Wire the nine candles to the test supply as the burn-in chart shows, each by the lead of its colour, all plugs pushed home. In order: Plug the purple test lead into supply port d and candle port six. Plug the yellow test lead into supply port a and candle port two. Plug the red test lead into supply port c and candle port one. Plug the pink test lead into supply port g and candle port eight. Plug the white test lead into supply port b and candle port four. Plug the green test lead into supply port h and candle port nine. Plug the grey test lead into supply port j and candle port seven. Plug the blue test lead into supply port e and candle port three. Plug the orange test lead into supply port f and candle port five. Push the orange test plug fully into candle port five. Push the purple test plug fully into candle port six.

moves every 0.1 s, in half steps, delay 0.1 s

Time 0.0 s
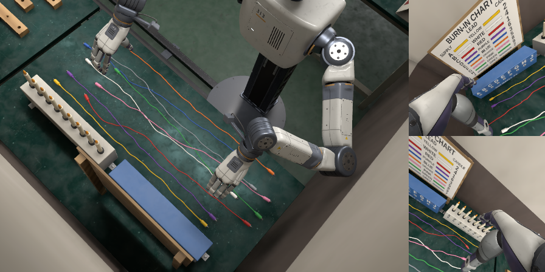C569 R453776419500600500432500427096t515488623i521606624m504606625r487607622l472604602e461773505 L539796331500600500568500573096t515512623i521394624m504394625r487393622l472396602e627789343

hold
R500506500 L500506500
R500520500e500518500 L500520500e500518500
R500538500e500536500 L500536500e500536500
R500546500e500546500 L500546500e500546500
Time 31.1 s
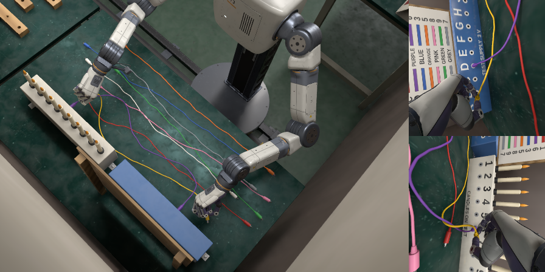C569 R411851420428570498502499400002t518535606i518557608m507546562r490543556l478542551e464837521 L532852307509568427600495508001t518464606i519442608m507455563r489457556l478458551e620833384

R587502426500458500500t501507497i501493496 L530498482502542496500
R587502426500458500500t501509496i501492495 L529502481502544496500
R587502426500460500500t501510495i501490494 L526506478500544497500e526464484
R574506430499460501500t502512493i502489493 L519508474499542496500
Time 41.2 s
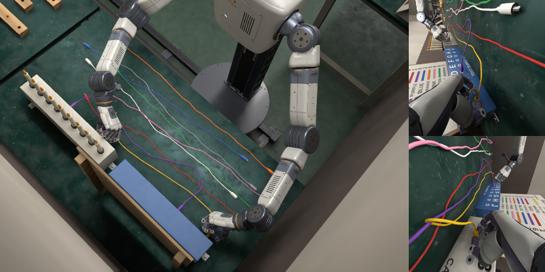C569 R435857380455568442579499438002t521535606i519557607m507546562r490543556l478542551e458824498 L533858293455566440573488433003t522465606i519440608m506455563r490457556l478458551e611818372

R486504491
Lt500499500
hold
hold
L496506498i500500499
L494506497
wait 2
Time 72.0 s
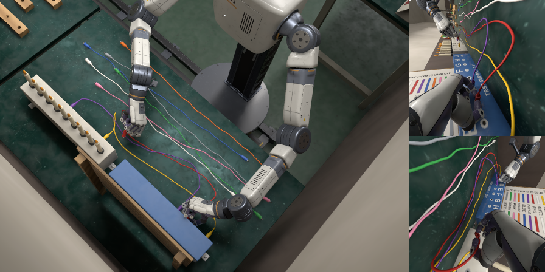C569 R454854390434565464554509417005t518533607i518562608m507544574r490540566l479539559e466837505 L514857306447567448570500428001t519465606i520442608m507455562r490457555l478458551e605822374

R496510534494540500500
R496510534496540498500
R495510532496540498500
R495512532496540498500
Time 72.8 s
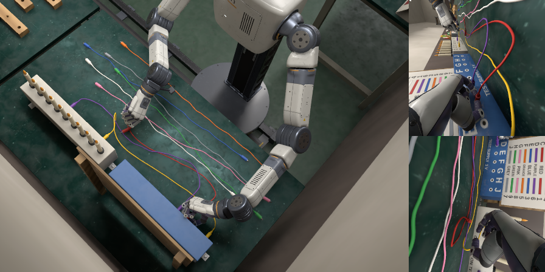C569 R452859406425566501498500400005t518533607i518562608m507544574r490540566l479539559e486850507 L514857306447567448570500428001t519465606i520442608m507455562r490457555l478458551e605822374

R502530520496538498500e529512487
R504534513496532498500e510502488
R504536507497526500500e493496490
R503528503e487492495
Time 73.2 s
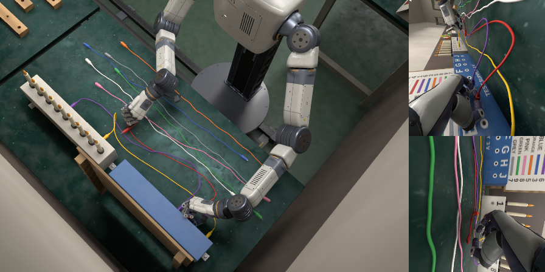C569 R453864411427567516476498403005t518533607i518562608m507544574r490540566l479539559e489852505 L514857306447567448570500428001t519465606i520442608m507455562r490457555l478458551e605822374

R500518503500506500500e486494500
R499508501e491496503
R500506500e496498501
hold
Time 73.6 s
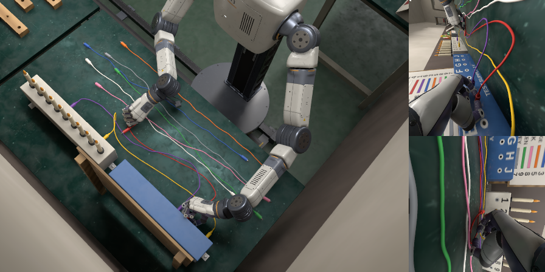C569 R453868412429567521470497405005t518533606i518562608m507544574r490540566l479539559e487851505 L514857306447567448570500428001t519465606i520442608m507455562r490457555l478458551e605822374

Rt500502500i500498500
Rt500504498i500496498m500500499
Rt500503500i500496500m499500500
Rt501505498i501495498m500500499r500500499l500500499
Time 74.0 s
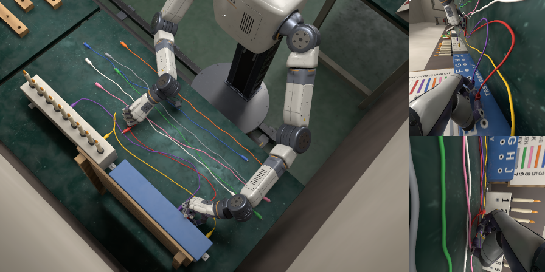C569 R453868412429567521470497405003t518534606i518560608m507544574r490540566l479539559e487850505 L514857306447567448570500428001t519465606i520442608m507455562r490457555l478458551e605822374

Rt500500501i500499501m500500501r500500501l500500501
Rt500503498i501496498m500500499r500500499l500500499
Rt499498501i499501501m500500501r500500501l500500501
hold
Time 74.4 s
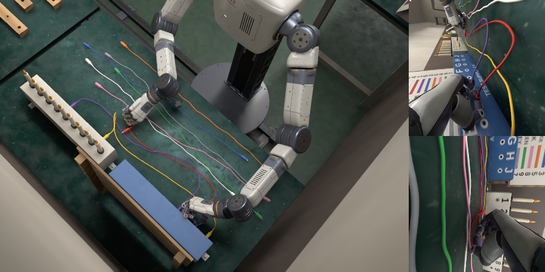C569 R453868412429567521470497405000t518537605i519557607m506543574r490540566l479539559e487850505 L514857306447567448570500428001t519465606i520442608m507455562r490457555l478458551e605822374

hold
hold
hold
R499492499500490500500t500494502i499506500
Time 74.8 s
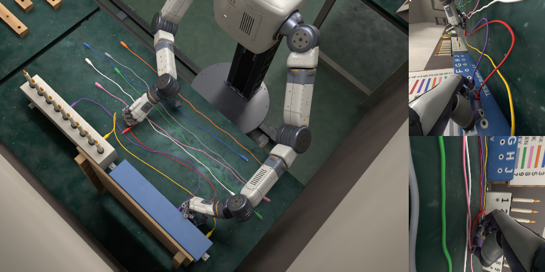C569 R453868412429567521470497405000t517536606i518558608m506543574r490540566l478539560e487850505 L514857306447567448570500428001t519465606i520442608m507455562r490457555l478458551e605822374

R500480497500480500500
R499468496500470500500t500495501
R499460490500466500500t500498499i500502500
R496458484500462500500
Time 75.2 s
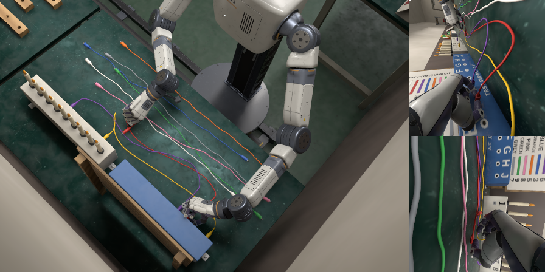C569 R454865411427567512481497402008t517530608i518563608m506544574r490540566l478539560e483849508 L514857306447567448570500428001t519465606i520442608m507455562r490457555l478458551e605822374

R496458476500460500500
R495464472501460499500
R497468467501460499500
R495480463500460500500
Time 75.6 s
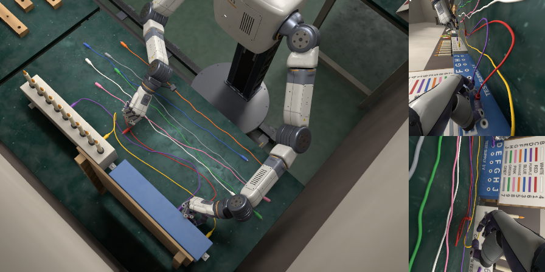C569 R453856406426567493508498400009t517530607i518564608m506544574r490540566l478539560e475844512 L514857306447567448570500428001t519465606i520442608m507455562r490457555l478458551e605822374

R496494457499462499500
R494514462499462499500
R495530466499460499500
R497542473500460500500
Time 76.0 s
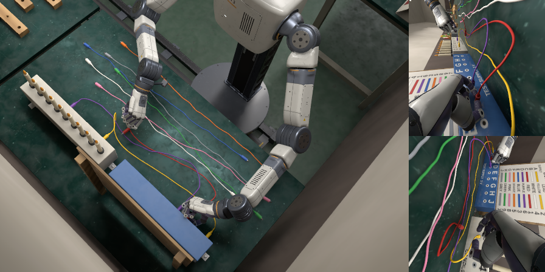C569 R453854398431567473534498406009t517530607i518564608m506544574r490540566l478539560e467838512 L514857306447567448570500428001t519465606i520442608m507455562r490457555l478458551e605822374

R496540479500460500500
R498532486501466499500
R496520493500474497500
R497510497499486499500
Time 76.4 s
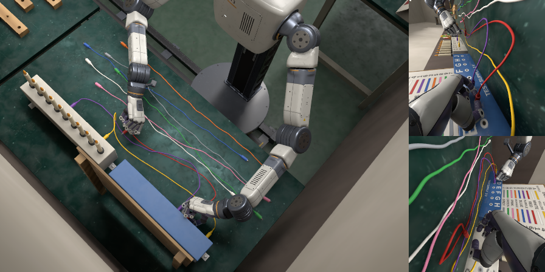C569 R453861393440567456558498418009t517530607i518564608m506544574r490540566l478539560e460832514 L514857306447567448570500428001t519465606i520442608m507455562r490457555l478458551e605822374

R497504500500494500500
hold
R499502499
hold
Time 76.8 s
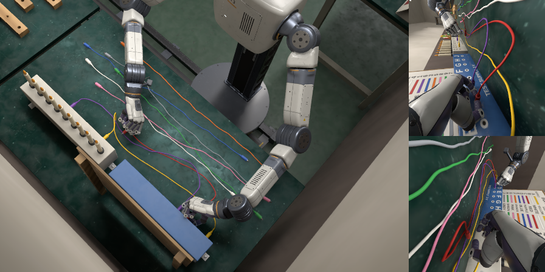C569 R453862392443567452563498422009t517530607i518564608m506544574r490540566l478539560e458830514 L514857306447567448570500428001t519465606i520442608m507455562r490457555l478458551e605822374

hold
hold
R497510497500502500500t500502499i500498499l501500499
R499518496500506500500t501504498i501496498m500500498r500500498l501500498
R499524496500508500500t500502500i500499500m499500500r500500499l500500499
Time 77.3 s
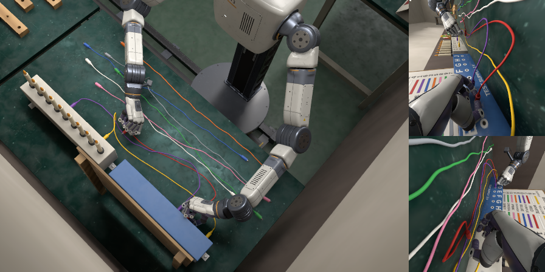C569 R453863392442567453562498422008t517531606i518563607m506543574r490540566l479539560e458830514 L514857306447567448570500428001t519465606i520442608m507455562r490457555l478458551e605822374

R500526497500506500500t500503499i500497499m500500499r500500499l500500499
R497526497500504500500t500499501i499501501m500500501r500500501l500500501
R497524497t500501500i500498500m501500500r500500501
R499516499t500502501i500497501m500500501
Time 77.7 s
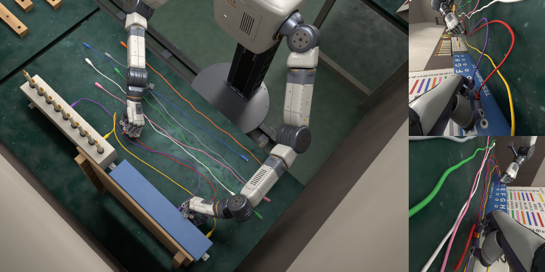C569 R453868392441567455559498419005t517533606i518562607m506543573r490540565l479539559e461833514 L514857306447567448570500428001t519465606i520442608m507455562r490457555l478458551e605822374

R500510500t500499501i500496501
Ri501496501
Rt501498500i501495500
Ri501494500
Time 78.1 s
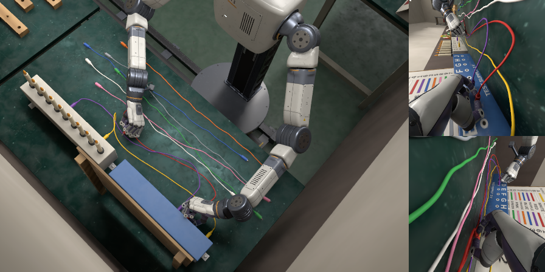C569 R453869392441566455559497419004t517532607i518559609m506543574r490540566l479539560e462834513 L514857306447567448570500428001t519465606i520442608m507455562r490457555l478458551e605822374

hold
Rt500501500i500499499
Rt500504498i500497497m500500499r500500499l500500499
Rt500507497i501494496m500500497r500500497l500500497
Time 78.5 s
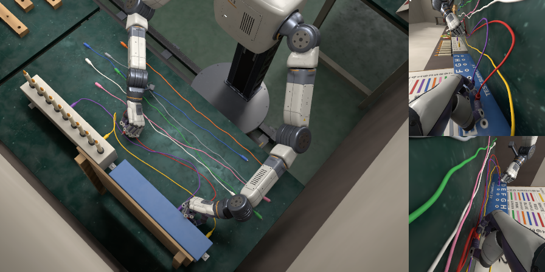C569 R453869392441566455559497419004t517532606i518557609m506543574r490540566l479539560e462834513 L514857306447567448570500428001t519465606i520442608m507455562r490457555l478458551e605822374

R500506500t501502499i501496499m500500498r500500499l500500499
R501500499t500498501i500499501m500500501r500500501l500500501
R500494497t500495501i500502500
R500488497t499494501i499504500
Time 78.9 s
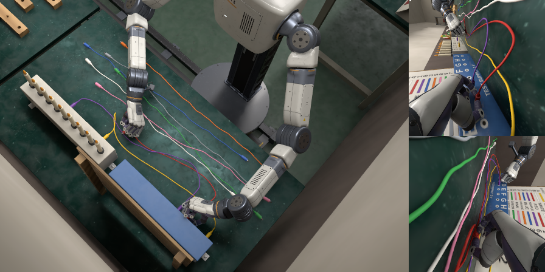C569 R453868392441567455559498419003t518532606i518557609m506543573r490540565l478539559e462834513 L514857306447567448570500428001t519465606i520442608m507455562r490457555l478458551e605822374

R499480499t500494501i500504500
R499474499t500499500i499506500
R499474499t500502499
R499482499t500503499
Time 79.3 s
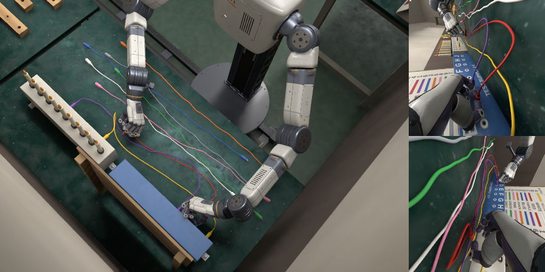C569 R453864392441567455559498419011t517527607i518563609m506543574r490540566l478539559e461833513 L514857306447567448570500428001t519465606i520442608m507455562r490457555l478458551e605822374

R499490499i500500499
hold
R499500499
hold
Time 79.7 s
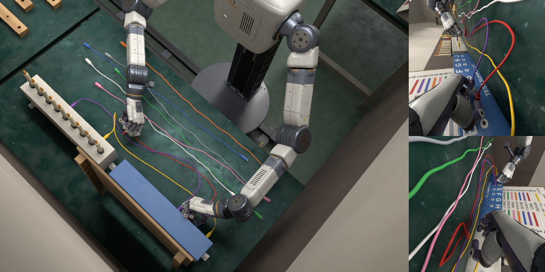C569 R453862392441567455559498419009t517529606i518564608m506543574r490540566l478539559e460832513 L514857306447567448570500428001t519465606i520442608m507455562r490457555l478458551e605822374

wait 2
R499512499500498500500t500501500i500499500
R496520498t500504499i500496499m500500499r500500499l501500499
R496526498500496500500t500501500i500499500m500500501r500500501l501500500
R497526497500496500500t500503499i500497499m500500499r500500499l500500499
R497526497t500499500i500499500m500500501r500500501l500500501
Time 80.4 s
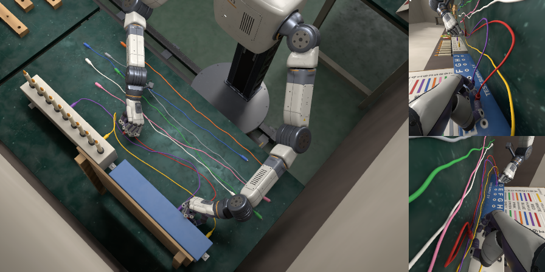C569 R453865391441567454560498420006t518532606i518562607m506543573r490540565l479539559e460832513 L514857306447567448570500428001t519465606i520442608m507455562r490457555l478458551e605822374

R497524497t500502499i500496499m500500498r500500498l500500499
R499518499t500503501i500496501m500500501r500500501l500500501
R503510500i500496501
R501508501501500499500t500499501i500501501
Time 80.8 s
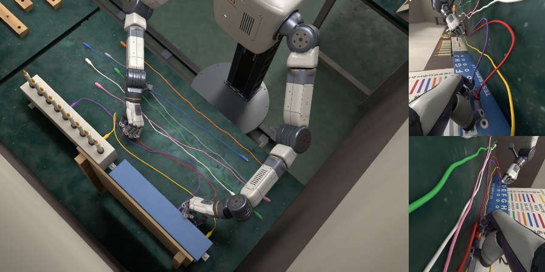C569 R452869391442566453561498421003t517533605i518559607m506543573r490540565l479539559e461832513 L514857306447567448570500428001t519465606i520442608m507455562r490457555l478458551e605822374

Rt501501499i500499499r500500499
Rt501504498i501496497m500500497r500500497l501500498
Rt501506497i501494497
Rm500500497r500500497l501500497
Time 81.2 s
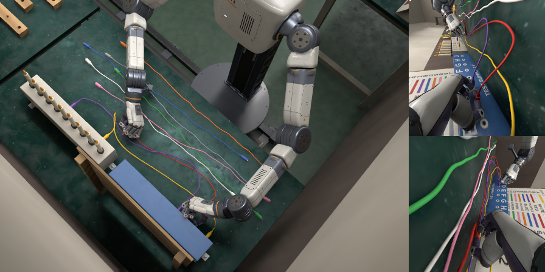C569 R452869391442567453561497421002t517534606i518559607m507543573r490540565l479539559e461832513 L514857306447567448570500428001t519465606i520442608m507455562r490457555l478458551e605822374

Rt501505498i501493497m500500497r500500497l501500497
Rm500500497r500500497
R501502501t501509496i502489495m500500497r500500497l500500498
R501494501t502513493i503486492m500500497r500500497l500500498
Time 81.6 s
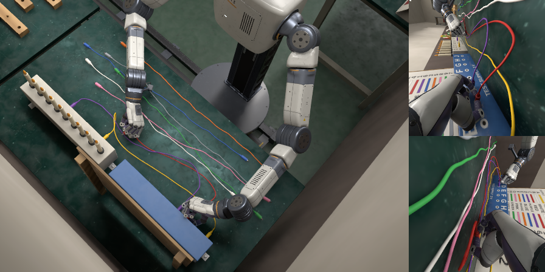C569 R453869391442567453561497421001t517535605i518558607m507543569r490540561l480539556e461832513 L514857306447567448570500428001t519465606i520442608m507455562r490457555l478458551e605822374

R501480501501498501500t502514493i503486491m500500497l500500498
R503460503501496501500t501511495i502489493m500500497r500501498l500501498
R504446502503494503500t501506498i502492496m500500497l500501498
R504438502506492503500m500501498r499501498
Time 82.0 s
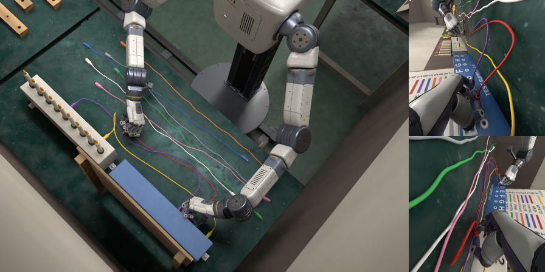C569 R453865392442567453562498422001t517535606i518558608m507543565r491540558l479539553e459831513 L514857306447567448570500428001t519465606i520442608m507455562r490457555l478458551e605822374

R503440492507492504500r499501499l500501499
R499452476507492504500m500501499
R494472456507490504500
R483496447507490504500r500502499l500501499
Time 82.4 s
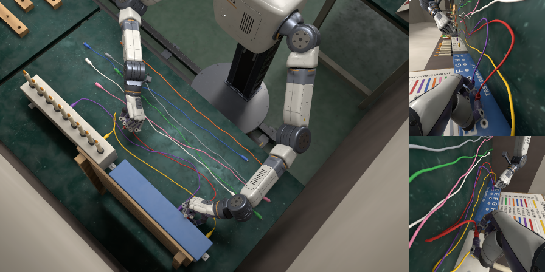C569 R454853390443567452566503425001t518535606i519557608m507544563r490541557l478541551e455824510 L514857306447567448570500429001t519465606i520442608m507455562r490457555l478458551e605822374

R475512447505492506500
R472518455505492506500
R475516468505492506500t501508497
R485510481504492504500t501507497
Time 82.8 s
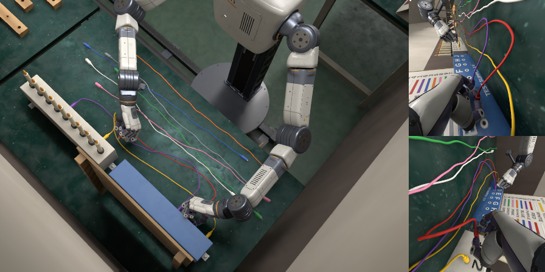C569 R450854380443566452570509430001t518535606i519557608m507545563r490543556l478542551e454820500 L514857306447567448570500428001t519465606i520442608m507455562r490457555l478458551e605822374

R490506490503494503500
hold
hold
hold
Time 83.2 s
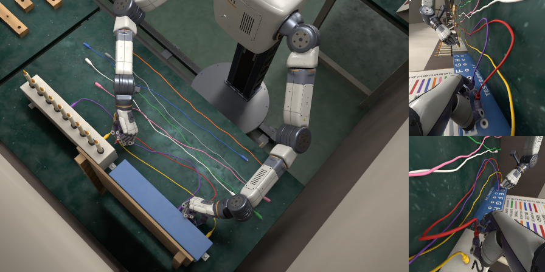C569 R448855378444566451573512433001t518535606i519558608m507545563r490543556l478542551e454818497 L514857306447567448570500428001t519465606i520442608m507455562r490457555l478458551e605822374

R499502499
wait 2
R492512491499498501500i501492495
R485520484497496503500
R485518484499496501500
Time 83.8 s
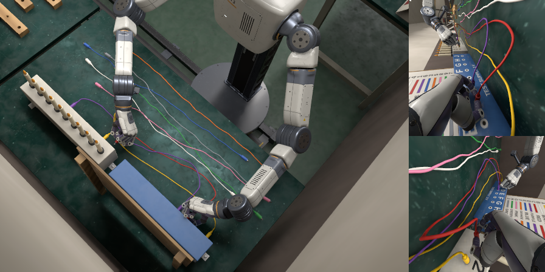C569 R447856377444566450574512433001t518535606i520558608m507545563r490543556l478542551e454818497 L514857306447567448570500428001t519465606i520442608m507455562r490457555l478458551e605822374

R489510488
R493504493
R495502494
R497500494
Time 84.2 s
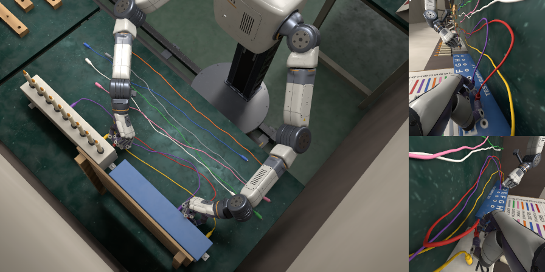C569 R445858375444565449574512434001t518535606i520558608m507545563r490543556l478542551e455818494 L514857306447567448570500428001t519465606i520442608m507455562r490457555l478458551e605822374

R496502496
R495502494
R493502496
R495502494
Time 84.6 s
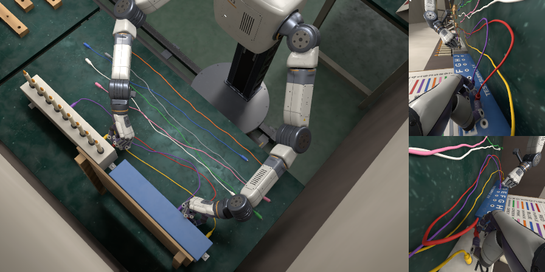C569 R445858374444565449574512434001t518535606i520557608m507545563r490543556l478542551e455818494 L514857306447567448570500428001t519465606i520442608m507455562r490457555l478458551e605822374

Rt502509496i501490494
Rt502511495i501488493
Rt502513494i502487492
R496502498t501515492i502486490
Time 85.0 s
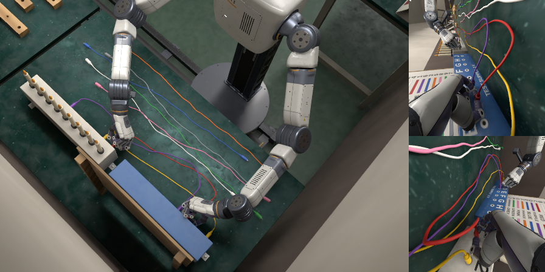C569 R444858374444565449575512434001t518535606i519557608m507545563r490543556l478542551e455818493 L514857306447567448570500428001t519465606i520442608m507455562r490457555l478458551e605822374

Rt502517491i504484490
Rt502517490i504484489
hold
hold
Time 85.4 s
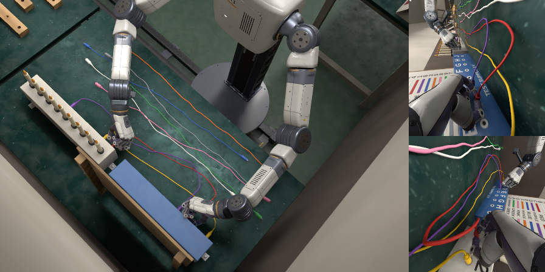C569 R444858374444565449575512434001t518535606i518557608m507545563r490543556l478542551e455818493 L514857306447567448570500428001t519465606i520442608m507455562r490457555l478458551e605822374

R493502496
R490502495
R487500493
R486500491499502501500
R485502490
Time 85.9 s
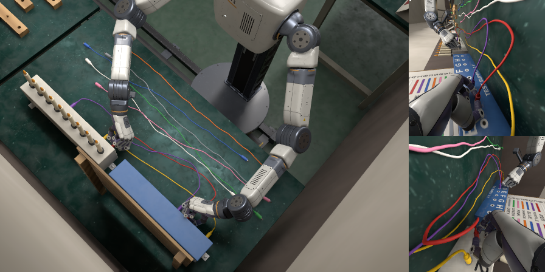C569 R444858373444565449575512435001t519535606i518557608m507545563r490543556l478542551e455818493 L514857306447567448570500428001t519465606i520442608m507455562r490457555l478458551e605822374

R482502490
R479502487
R478502485
hold
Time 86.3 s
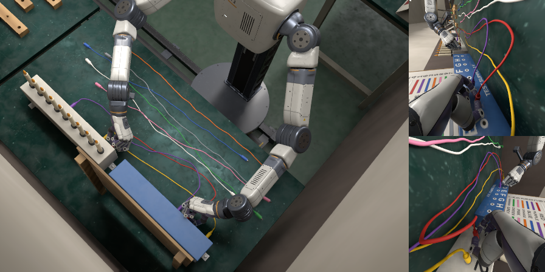C569 R443858372444565449574512434001t521535606i519557607m507545563r490543556l478542551e456817492 L514857306447567448570500429001t519465606i520442608m507455562r490457555l478458551e605822374

Rt498517491
hold
hold
R486502494t499516492i503485491
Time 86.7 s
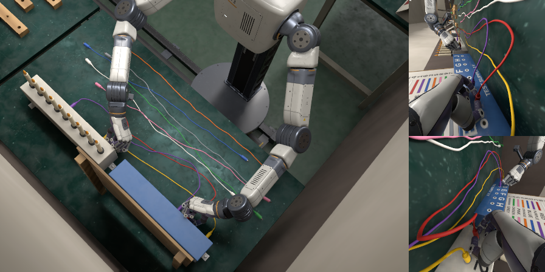C569 R443858371444565448574512434001t522535606i519557607m507545563r490543556l478542551e456817491 L514857306447567448570500429001t519465606i520442608m507455562r490457555l478458551e605822374

R492502497t498508496i501492496
R500504500t500499500i500499500
R507504510501502499500t500498500i500502500
R514506517504504496500
R511506514
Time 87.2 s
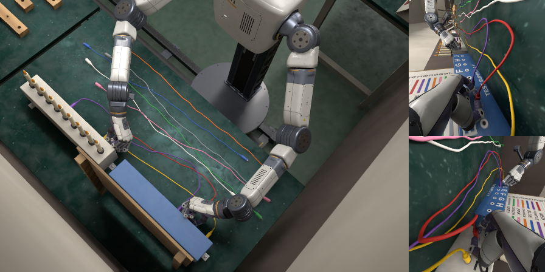C569 R443858372443565449574512434003t521533606i518558607m507545563r490543556l478542551e456818492 L514857306447567448570500428001t519465606i520442608m507455562r490457555l478458551e605822374

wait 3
Rt501500500
hold
hold
R499502499
hold
hold
R499504499
Rt500499500
Rt496504501i500496501m500499512r500497510l501497509
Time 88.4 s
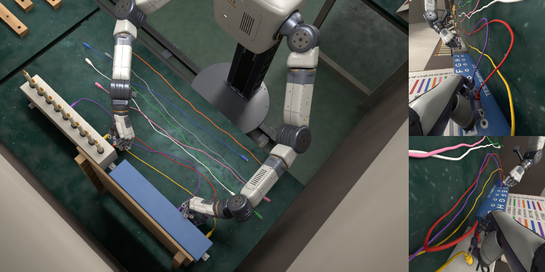C569 R445858374444566451573512433004t522533606i519559607m507545563r490543556l478542551e455818494 L514857306447567448570500428001t519465606i520442608m507455562r490457555l478458551e605822374

R499504499
Rt497500500i500501500
R497502497t499505496i501495496m499501501r500500501l500501501
Rt501512492i503489492m500500497r500500497l500501498
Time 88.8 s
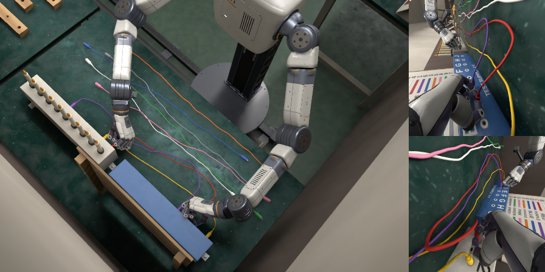C569 R445859374444566451573512433002t519534606i518559608m507543574r490540565l479539559e455818494 L514857306447567448570500429001t519465606i520442608m507455562r490457555l478458551e605822374

Rt502517491i503485491l501500497
Rt502515492m500500497r500500497l501501497
Rt501516492i500484491m500500497r500500497
Rt502516491i502484490m500500497l500500498
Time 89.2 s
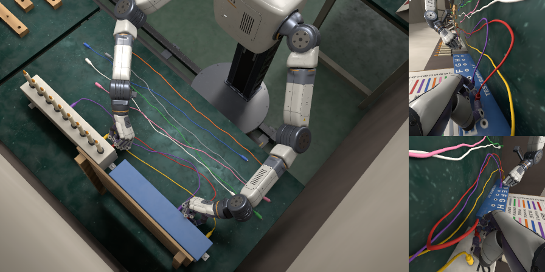C569 R445859374444566451573512433000t519535605i520558607m506544570r490540562l479540556e455818494 L514857306447567448570500429001t519465606i520442608m507455562r490457555l478458551e605822374

R497500497m500500497r500500497l500500498
R494498497m500500497l500500498
hold
Rm500500497r500501498l500501498
